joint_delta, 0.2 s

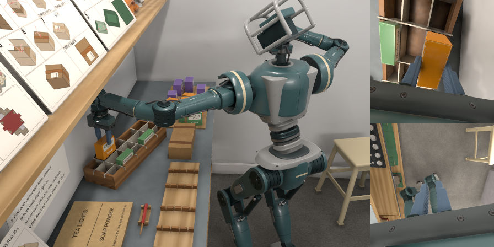R joints 99 64 -74 119 -75 109 73, 369 -274 250, 1 -1 -100, -27 -96 1, 15. L joints 90 101 -86 65 -92 93 -86, 236 733 140, 0 0 -100, 76 65 0, 39. Torso joints 333. Base. Camera -1084 934 943, 80 -35 -49, -42 -91 -3

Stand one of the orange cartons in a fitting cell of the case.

L495501491503507488497491
